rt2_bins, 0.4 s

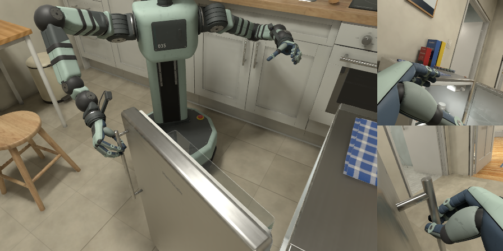R 608 -241 744, 39 74 -55, 88 -47 -1, 4, tips 13 30 104, 18 44 105, 3 48 106, -11 47 102. L 424 358 882, 56 -80 -22, -80 -46 -40, 81, tips 13 10 103, 18 -89 104, 3 -89 105, -11 -90 102. Camera 1231 -147 1337, -75 15 -65, 21 98 -3

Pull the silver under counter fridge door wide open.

0 175 69 128 130 128 121 255 128 133 126 128 127 128 128 128 128 128 128 128 128 128 128 128 128 128 0 128 128 128 128 128 128 128 128 128 128 128 128
